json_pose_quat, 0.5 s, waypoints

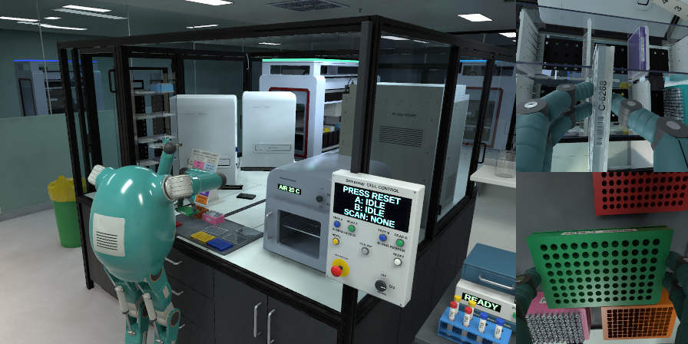R 456 5 94, 3 -1 -100, 33 94 0, 120, tips 0 -69 146, 12 68 147, -12 68 147. L 484 157 477, 75 64 -14, -7 -13 -99, 12, tips 0 14 144, 12 -15 146, -12 -16 147. Base. Camera -1442 -1201 938, 90 35 -26, 37 -93 1
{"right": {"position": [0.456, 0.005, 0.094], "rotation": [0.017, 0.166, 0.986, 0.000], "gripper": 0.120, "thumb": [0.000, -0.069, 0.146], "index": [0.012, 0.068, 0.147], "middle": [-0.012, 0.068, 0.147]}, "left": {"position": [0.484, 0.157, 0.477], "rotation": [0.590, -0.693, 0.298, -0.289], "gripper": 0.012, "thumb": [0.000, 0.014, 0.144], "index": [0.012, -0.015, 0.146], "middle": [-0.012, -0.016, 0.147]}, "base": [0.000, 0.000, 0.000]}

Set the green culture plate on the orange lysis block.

{"right": {"position": [0.525, 0.038, 0.094], "rotation": [0.021, 0.166, 0.986, 0.001], "gripper": 0.105, "thumb": [0.000, -0.047, 0.149], "index": [0.012, 0.051, 0.150], "middle": [-0.012, 0.051, 0.150]}, "left": {"position": [0.503, 0.218, 0.525], "rotation": [0.616, -0.713, 0.235, -0.238], "gripper": 0.000, "thumb": [0.000, -0.001, 0.137], "index": [0.012, 0.000, 0.140], "middle": [-0.012, -0.001, 0.141]}}
